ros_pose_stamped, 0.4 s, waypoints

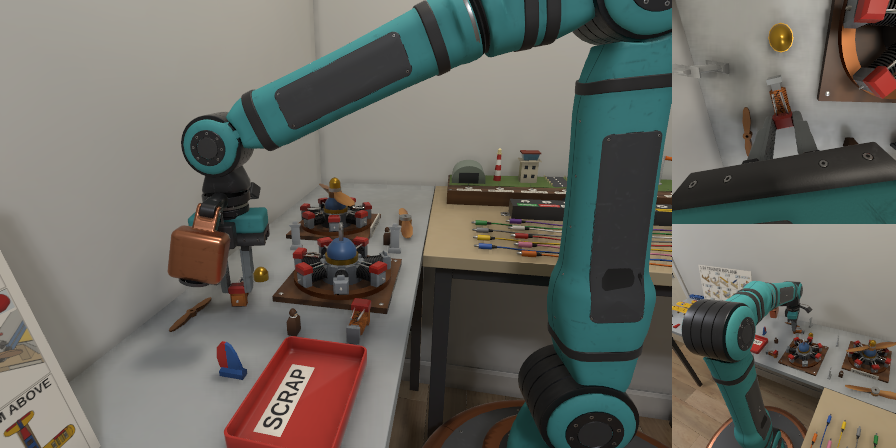R 312 480 39, 0 0 -100, -38 -92 0, 25. Camera -307 548 341, 88 -34 -32, -37 -93 -3
pose: {position: {x: 0.3119, y: 0.4802, z: 0.0391}, orientation: {x: 0.981, y: -0.196, z: 0.000, w: 0.001}}
gripper: {position: 0.0250}

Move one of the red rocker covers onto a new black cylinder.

pose: {position: {x: 0.2992, y: 0.4484, z: 0.1097}, orientation: {x: 0.980, y: -0.200, z: -0.001, w: 0.002}}
gripper: {position: 0.0000}
